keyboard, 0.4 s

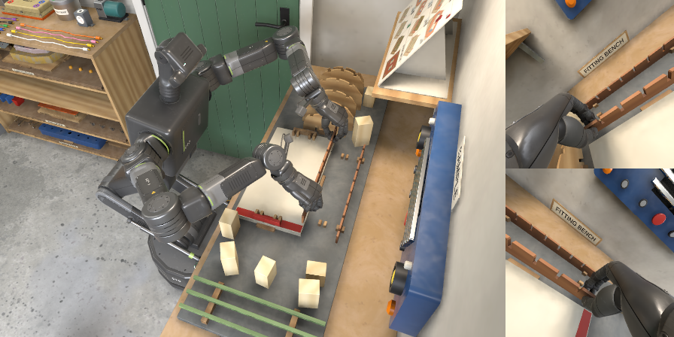R 89 968 671, 1 100 0, 93 -1 -37, 2, tips 15 38 124, 24 54 125, 6 55 125, -9 41 58, -21 40 52. L 196 963 938, 1 100 0, -93 1 37, 2, tips 15 -38 124, 23 -55 126, 7 -55 125, -10 -41 57, -22 -41 52. Base. Camera 1071, -6 76 65, 100 8 0

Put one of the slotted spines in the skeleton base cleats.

R> a61 f4 w25 i1 x2 index -1 -1 0 middle 0 -1 0 ring -1 2 -1 little -1 2 -1 L> a60 f2 w24 x2 ring -1 -2 -1
